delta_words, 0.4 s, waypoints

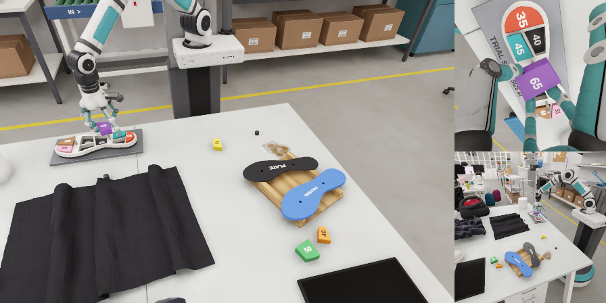R -477 653 901, 1 100 0, -84 1 -54, 53, tips 0 -31 147, 104 -34 136, 21 29 147, -21 30 147, -104 -34 137. Base. Camera 765, 1 66 75, 100 -2 0

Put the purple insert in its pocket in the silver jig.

R left 33 up 1 near 1 cw 9 close 14t500504498i500500500m498497499r501497499l497499497 B500500500
